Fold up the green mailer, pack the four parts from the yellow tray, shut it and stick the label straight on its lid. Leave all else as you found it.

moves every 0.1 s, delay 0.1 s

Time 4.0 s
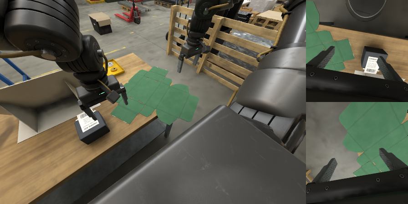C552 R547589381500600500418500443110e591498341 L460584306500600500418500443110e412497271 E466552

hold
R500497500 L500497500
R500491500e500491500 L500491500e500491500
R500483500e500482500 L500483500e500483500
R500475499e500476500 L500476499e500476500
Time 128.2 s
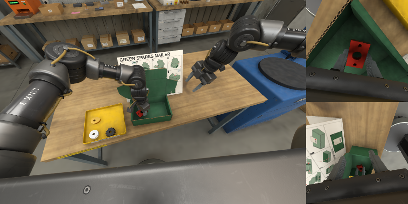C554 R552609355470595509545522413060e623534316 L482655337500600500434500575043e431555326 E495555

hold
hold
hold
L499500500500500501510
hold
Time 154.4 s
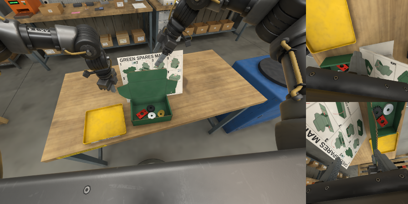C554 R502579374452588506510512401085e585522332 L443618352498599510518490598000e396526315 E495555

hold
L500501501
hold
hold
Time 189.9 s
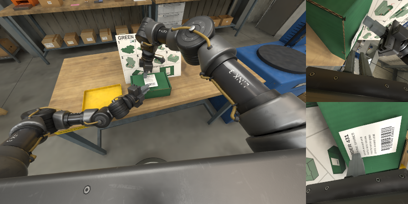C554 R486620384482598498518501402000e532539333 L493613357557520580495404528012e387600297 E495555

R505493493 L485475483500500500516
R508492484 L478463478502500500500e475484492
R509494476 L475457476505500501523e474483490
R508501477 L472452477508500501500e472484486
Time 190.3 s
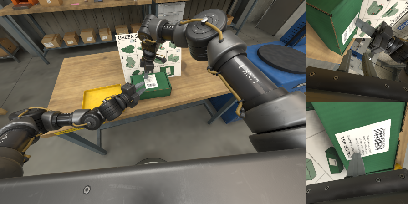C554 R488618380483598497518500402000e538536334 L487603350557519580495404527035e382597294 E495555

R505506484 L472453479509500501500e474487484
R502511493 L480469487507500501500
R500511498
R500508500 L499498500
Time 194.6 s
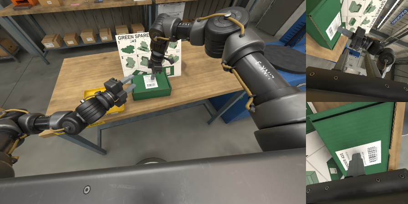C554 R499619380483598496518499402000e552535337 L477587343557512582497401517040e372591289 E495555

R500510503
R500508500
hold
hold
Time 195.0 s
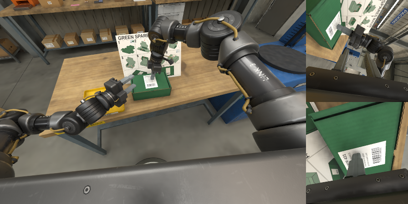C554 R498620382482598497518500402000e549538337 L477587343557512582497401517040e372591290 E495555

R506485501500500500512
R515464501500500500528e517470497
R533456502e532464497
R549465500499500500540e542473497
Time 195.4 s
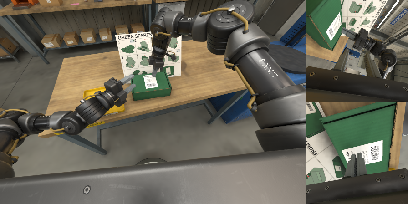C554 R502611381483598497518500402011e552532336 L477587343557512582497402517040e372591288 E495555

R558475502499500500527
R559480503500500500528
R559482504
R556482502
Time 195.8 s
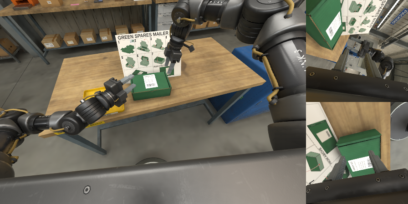C554 R524601382482598497518501402060e570523335 L477587343557512582497402517040e372591289 E495555

R537487500
hold
R501500500
hold
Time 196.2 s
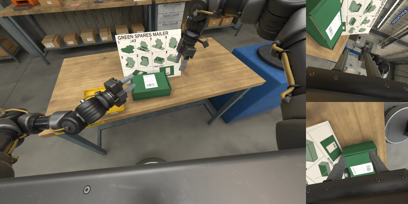C554 R537597383482598497518501402060e581520332 L477587343557512582497401517040e371591289 E495555

hold
hold
hold
hold
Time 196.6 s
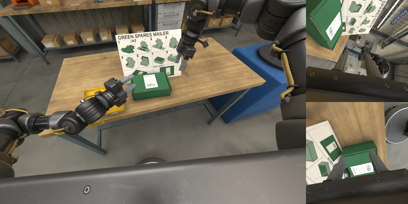C554 R537597383483598497518500402060e581520332 L477587343557512582497402517040e372591289 E495555

hold
R500499500
hold
hold
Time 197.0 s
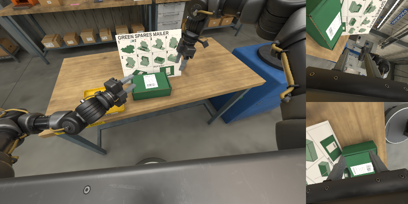C554 R537597383483598497518500402060e581520332 L477587343557512582497402517040e372591289 E495555

hold
hold
hold
hold
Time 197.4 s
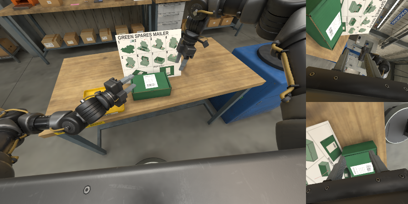C554 R537597383483598497518500402060e581520332 L477587343557512582497402517040e372591289 E495555

hold
hold
hold
hold
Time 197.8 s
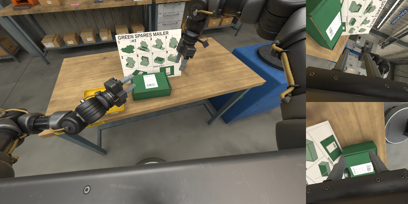C554 R537597383483598497518500402060e581520332 L477587343557512582497402517040e372591289 E495555

done
